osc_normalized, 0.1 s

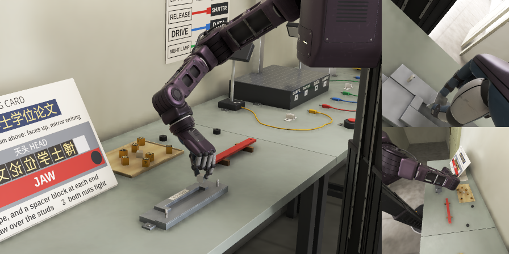R 335 -59 864, 0 0 -100, -79 62 0, 6, tips 13 27 104, 13 53 105, 5 38 52, -9 36 47, -18 35 43. Base. Camera 489 1350 1448, -8 -95 -31, -100 8 3

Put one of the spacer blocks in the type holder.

[0.009, 0.002, -0.022, 0.001, 0.002, -0.025, 1.00, 0.000, 0.000, 0.000, 0.000, 0.000, 0.000, 0.000, 0.000, 0.000, 0.000, 0.000, 0.000, 0.000, 0.000, 0.000, 0.000, 0.000, 0.000]
